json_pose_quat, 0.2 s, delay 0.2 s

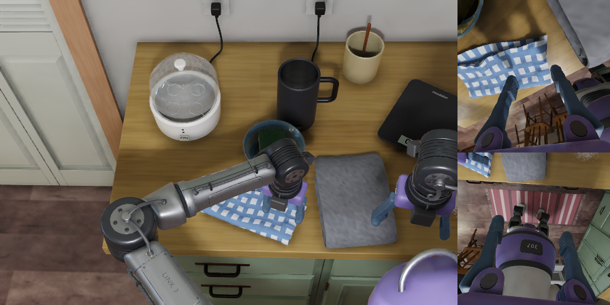R 374 46 302, 0 0 -100, 0 -100 0, 100. L 466 280 63, 0 0 -100, -14 -99 0, 60. Camera -104 201 1228, 50 17 -85, 24 -97 -5
{"right": {"position": [0.374, 0.046, 0.302], "rotation": [0.001, -1.000, 0.000, 0.000], "gripper": 0.100}, "left": {"position": [0.466, 0.280, 0.063], "rotation": [0.001, 0.998, -0.069, -0.001], "gripper": 0.060}}

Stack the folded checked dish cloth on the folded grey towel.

{"left": {"position": [0.465, 0.265, 0.019], "rotation": [-0.001, 0.997, -0.080, 0.002], "gripper": 0.057}}
